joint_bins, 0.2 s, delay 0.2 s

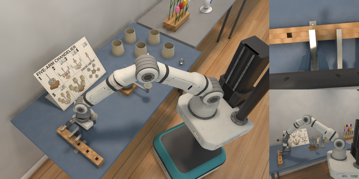R joints 18 52 78 18 41 122, 732 -170 93, 25 13 -96, 47 -88 0, 14. Torso joints 464. Base. Camera 676 426 1157, -25 -56 -79, -90 43 -2

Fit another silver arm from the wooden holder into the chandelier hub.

141 119 131 131 147 75 1 128 128 128 128
